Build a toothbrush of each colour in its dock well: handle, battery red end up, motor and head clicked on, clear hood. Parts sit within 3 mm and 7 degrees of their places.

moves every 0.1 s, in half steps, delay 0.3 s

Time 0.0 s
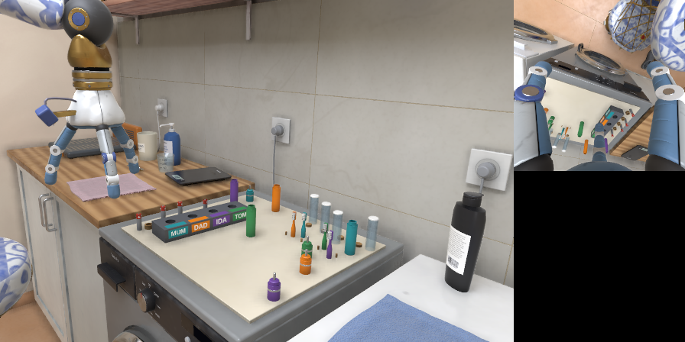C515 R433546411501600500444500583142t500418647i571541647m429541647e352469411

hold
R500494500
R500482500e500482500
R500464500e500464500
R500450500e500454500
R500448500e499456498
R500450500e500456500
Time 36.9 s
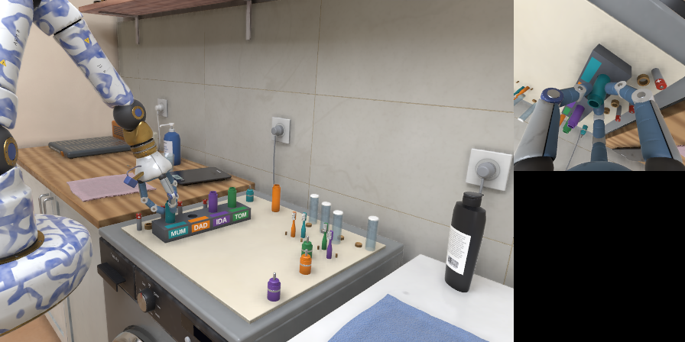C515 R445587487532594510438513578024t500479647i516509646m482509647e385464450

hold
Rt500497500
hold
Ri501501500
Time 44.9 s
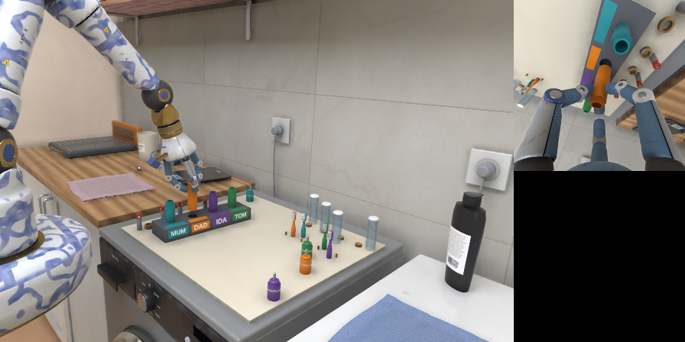C515 R458577497529594517451499587020t500482646i517509646m485508646e394463448

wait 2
R500502500
R501506502497500499500
R501510502
R501512502
R499512498
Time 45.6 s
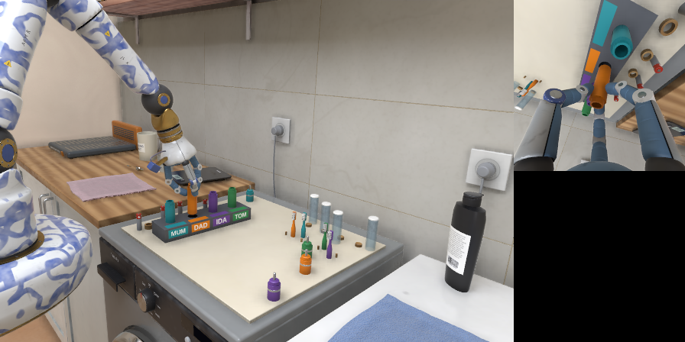C515 R458579497529594517451500587020t500482646i517509646m485508646e394464449

R499512498i488491493m509492494
R500510500
R500510500
R500510500
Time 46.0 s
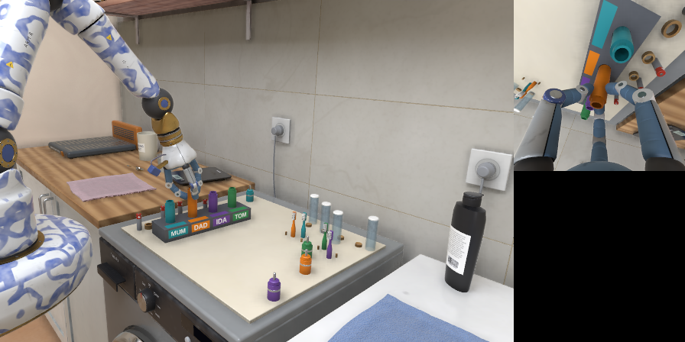C515 R458581497530594516451500587020t500482646i517509646m485508646e395465451

R500512500
R500512500
R502512499
R500510500
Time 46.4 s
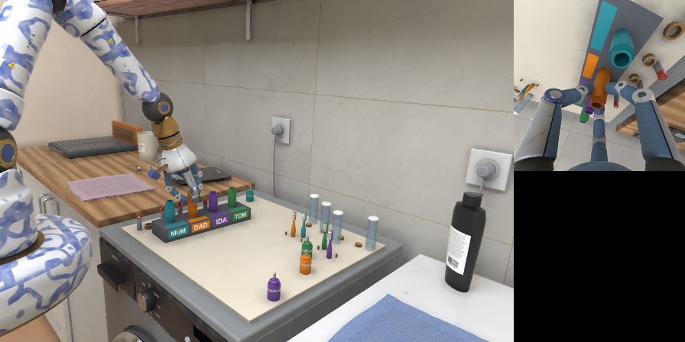C515 R458584497530594516451500587020t500482646i516509646m485508645e395466452

R500510500
R500510500
R500512500
R500510500
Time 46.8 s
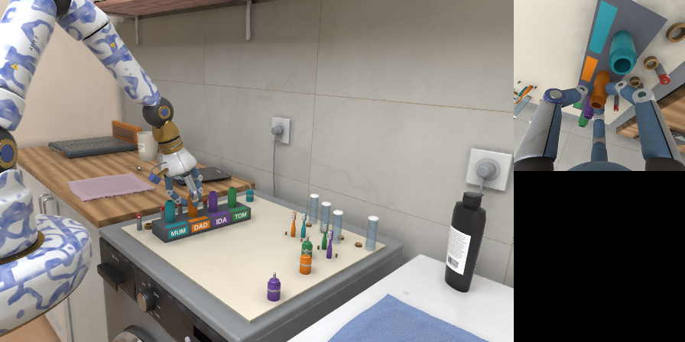C515 R458586497530594516451500587020t500482646i516509646m485508645e397467454

R500500500
Ri489491494m509492496
R500500500
hold
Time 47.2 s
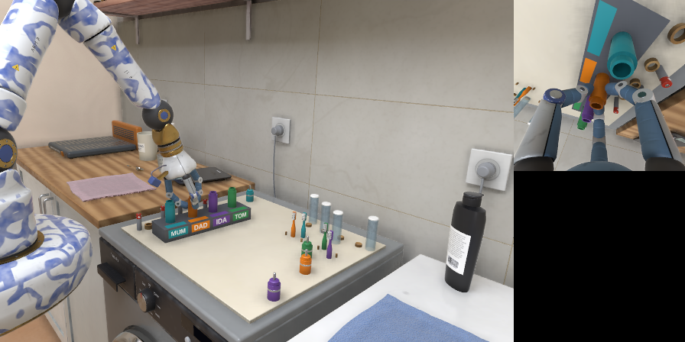C515 R458587498530594516451500587020t500482646i516509646m485508645e397468454

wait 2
Rt500510495i490491494m508493495
Rt500505498i496496498m504497498
Rt500499500i501500500m499500500
Rt500499500i501501500m499501500
Rt500498500i501501500m499501500
Rt500498500i502501500m498501500
